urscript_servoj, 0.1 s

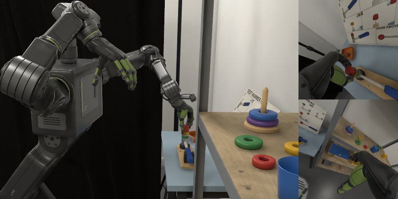R joints 133 63 -66 132 -67 109 -105, 269 -222 424, 0 0 -100, 100 -1 0, 96, tips 15 -12 123, 21 106 124, 4 106 125, -13 107 122, -28 104 102. L joints 110 57 -126 122 -120 92 -49, 427 335 116, 0 0 -100, -44 -90 0, 25, tips 15 -26 124, 23 -66 125, 7 -65 125, -10 -43 56, -22 -42 51. Torso joints 407. Base. Camera 591 -1173 636, -21 94 -25, 98 22 1
servoj([2.3196, 1.0988, -1.1516, 2.3119, -1.1747, 1.9103, -1.8398]) # right
rq_move(0) # right
set_thumb([0.015, -0.012, 0.123]) # right
set_index([0.021, 0.106, 0.124]) # right
set_middle([0.004, 0.106, 0.125]) # right
set_ring([-0.013, 0.107, 0.122]) # right
set_little([-0.028, 0.104, 0.102]) # right
servoj([1.9236, 1.0016, -2.1984, 2.1287, -2.0992, 1.6001, -0.8614]) # left
rq_move(188) # left
set_thumb([0.015, -0.026, 0.124]) # left
set_index([0.023, -0.066, 0.125]) # left
set_middle([0.007, -0.065, 0.125]) # left
set_ring([-0.010, -0.043, 0.056]) # left
set_little([-0.022, -0.042, 0.051]) # left
set_torso([0.407])
set_base([0.000, 0.000, 0.0000])

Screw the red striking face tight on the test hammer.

servoj([2.3193, 1.0989, -1.1517, 2.3129, -1.1756, 1.9101, -1.8395]) # right
servoj([1.9134, 1.2022, -2.1836, 2.2305, -2.3160, 1.3727, -1.3213]) # left
rq_move(228) # left
set_thumb([0.016, -0.039, 0.121]) # left
set_index([0.022, -0.060, 0.123]) # left
set_middle([0.006, -0.060, 0.122]) # left
set_ring([-0.010, -0.043, 0.055]) # left
set_little([-0.022, -0.041, 0.052]) # left
